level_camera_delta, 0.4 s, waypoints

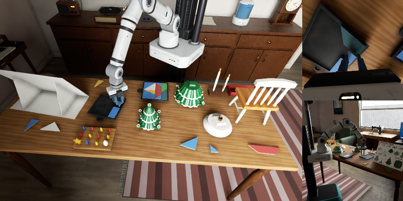R -178 733 716, 0 100 0, 87 0 49, 26. Base. Camera 774, 1 71 71, 100 -2 0

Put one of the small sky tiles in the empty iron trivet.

R500506500500500500490
